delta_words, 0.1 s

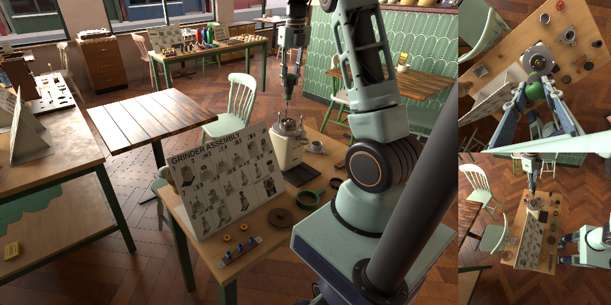R 218 325 948, 0 100 -2, 97 0 23, 32. Base. Camera 734, -2 57 82, 100 3 0

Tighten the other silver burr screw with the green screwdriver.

R left 1 down 5 near 2 cw 27 close 32 B500500500
